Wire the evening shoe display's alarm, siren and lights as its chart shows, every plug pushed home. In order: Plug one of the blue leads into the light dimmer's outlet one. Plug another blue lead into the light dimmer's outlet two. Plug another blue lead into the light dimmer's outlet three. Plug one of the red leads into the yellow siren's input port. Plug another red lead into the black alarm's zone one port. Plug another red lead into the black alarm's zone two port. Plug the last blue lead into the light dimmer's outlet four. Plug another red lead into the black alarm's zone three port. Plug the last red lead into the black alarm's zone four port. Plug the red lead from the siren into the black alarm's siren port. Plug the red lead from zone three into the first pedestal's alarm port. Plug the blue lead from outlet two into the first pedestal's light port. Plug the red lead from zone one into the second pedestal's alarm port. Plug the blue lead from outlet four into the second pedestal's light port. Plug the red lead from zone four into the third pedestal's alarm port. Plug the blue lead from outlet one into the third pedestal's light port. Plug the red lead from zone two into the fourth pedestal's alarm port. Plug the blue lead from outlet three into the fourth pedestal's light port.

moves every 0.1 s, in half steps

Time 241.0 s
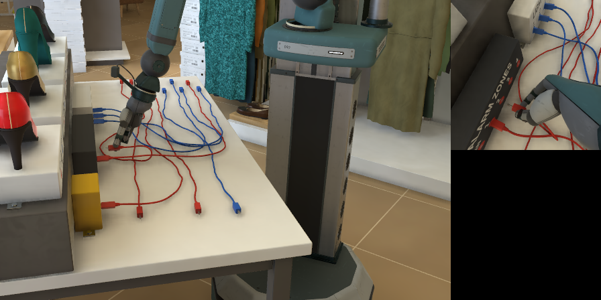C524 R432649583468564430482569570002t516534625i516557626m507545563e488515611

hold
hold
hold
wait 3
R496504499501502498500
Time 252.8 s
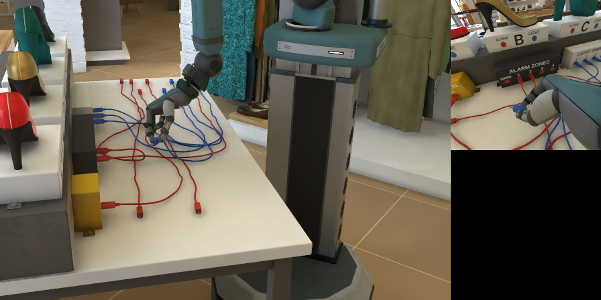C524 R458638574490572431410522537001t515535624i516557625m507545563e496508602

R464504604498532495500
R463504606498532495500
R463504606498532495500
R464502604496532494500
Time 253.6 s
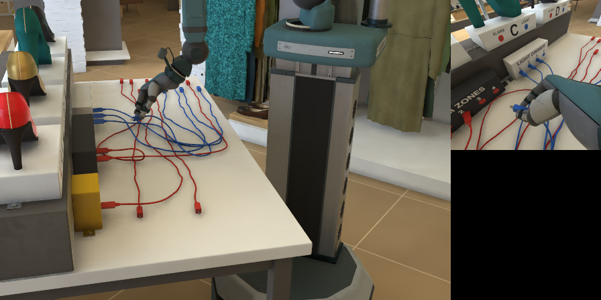C524 R442640618464570438439533572001t515535624i516557625m507545563e488508629

R465502606497530497500
R465502606497530497500
R465502605495530496500
R465502605497528497500
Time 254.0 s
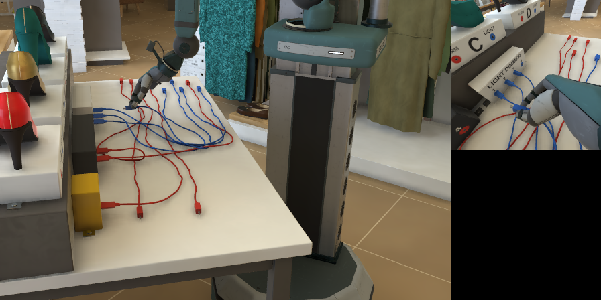C524 R434640640453569445457537583001t515535624i516557625m507545563e487508642

R463502606497526497500
R462506603497526497500
R458508602496524499500
R451512597496522499500
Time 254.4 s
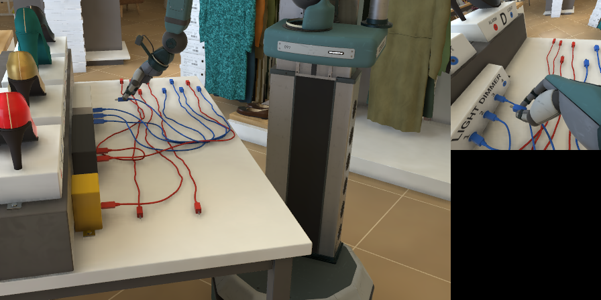C524 R424641661445568452474540588001t515535624i516557625m507545563e487511654

R447516586497518497500
R445522558
R449526527500504500500
R462524509
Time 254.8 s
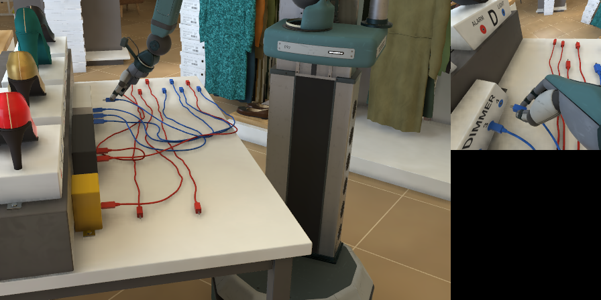C524 R412647671443568454480542588001t515535624i516557625m507545563e484518659

R474516501500500500500
R486508499t503514495i503486495
R492504499t502509497i501491497
Rt502508498i501493498
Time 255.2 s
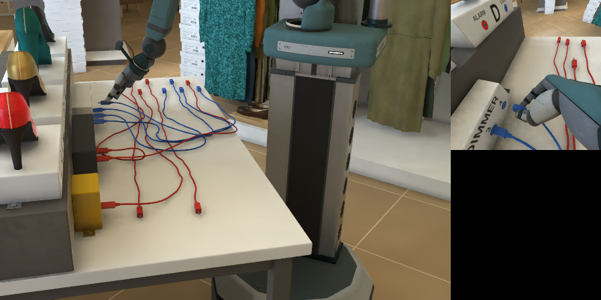C524 R409649671443568454480543588002t516535624i516558626m507545563e483522659

Rt501508498
hold
Ri501492497
hold
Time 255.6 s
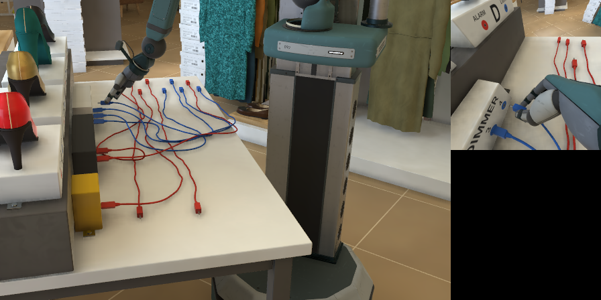C524 R409649671443568454480542588002t516535624i516558626m507545563e483522659

hold
R500500500
hold
R496502499503496499500
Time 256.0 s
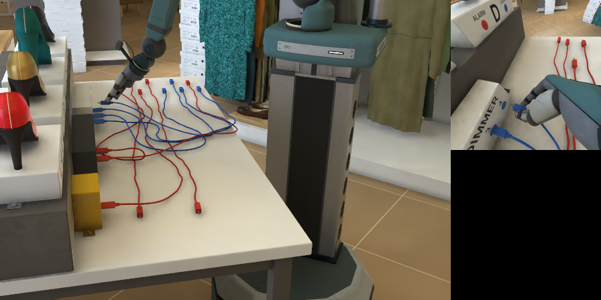C524 R409649671443568454479542588002t516535624i516558625m507545563e483522659

R493504497506492500500
R493504497508490501500
R493504497506492500500
R491502496504494500500
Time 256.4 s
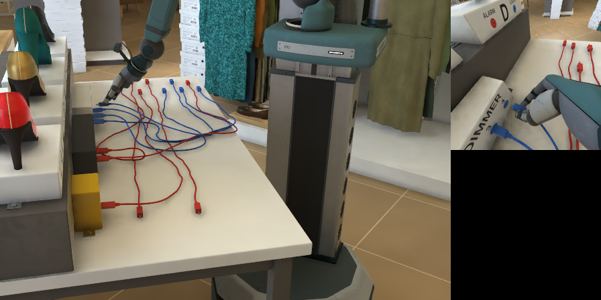C524 R408650670446570454473538589002t516535624i516558625m507545563e482524659

R488500497
R488498497500500500500
R491500496t499508498
R493500497498502499500
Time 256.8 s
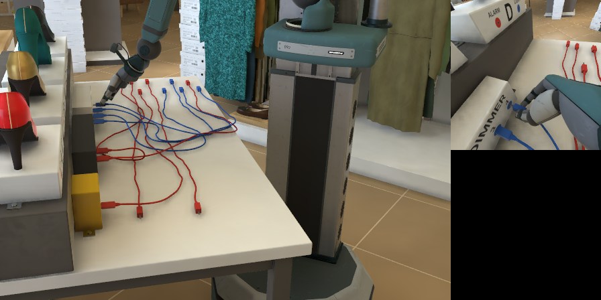C524 R405650669447570453473538588002t516534625i516558625m507545563e482524658

R492500499
R494500500498502499500
hold
Rt502510497i502490497
